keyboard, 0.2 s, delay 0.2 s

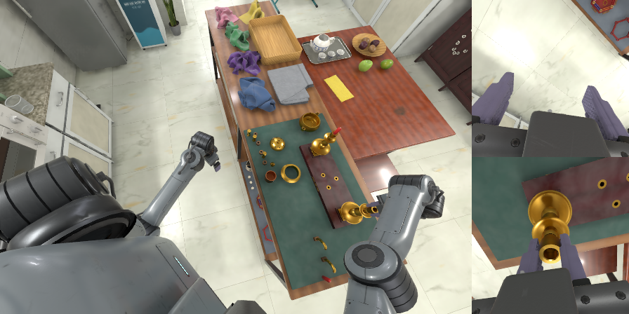R 543 738 66, 0 100 0, -18 0 98, 27. L -122 813 296, 0 100 0, 70 0 -72, 94. Base. Camera 977, 0 93 37, 100 0 0

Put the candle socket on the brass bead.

R> e1 x27
